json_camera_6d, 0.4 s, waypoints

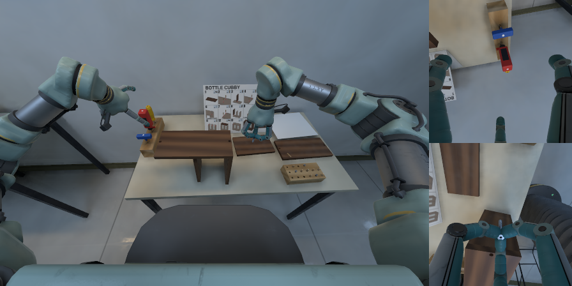R 158 -25 569, 0 65 76, -28 72 -63, 2, tips 0 -8 131, 8 5 131, -8 4 131. L -340 -130 568, -10 7 99, -92 37 -12, 142, tips 0 89 143, 77 -44 143, -76 -44 143. Base. Head 0 49. Camera 685, 0 -66 -76
{"right": {"position": [0.158, -0.025, 0.569], "rotation": [0.959, 0.218, -0.183, -0.285, 0.725, -0.628], "gripper": 0.002, "thumb": [0.000, -0.008, 0.131], "index": [0.008, 0.005, 0.131], "middle": [-0.008, 0.004, 0.131]}, "left": {"position": [-0.340, -0.130, 0.568], "rotation": [0.377, 0.926, -0.026, -0.921, 0.372, -0.120], "gripper": 0.142, "thumb": [0.000, 0.089, 0.143], "index": [0.077, -0.044, 0.143], "middle": [-0.076, -0.044, 0.143]}, "base": [0.000, 0.000, 0.000], "head": [0.001, 0.851]}

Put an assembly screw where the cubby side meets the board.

{"right": {"position": [0.093, -0.038, 0.554], "rotation": [0.922, 0.295, -0.253, -0.388, 0.696, -0.604], "gripper": 0.015, "thumb": [0.000, 0.010, 0.114], "index": [-0.016, -0.010, 0.104], "middle": [0.016, -0.009, 0.104]}, "left": {"position": [-0.340, -0.130, 0.568], "rotation": [0.377, 0.926, -0.026, -0.921, 0.372, -0.120], "gripper": 0.142, "thumb": [0.000, 0.089, 0.143], "index": [0.077, -0.045, 0.143], "middle": [-0.076, -0.044, 0.143]}, "base": [0.000, 0.000, 0.000], "head": [0.002, 0.851]}
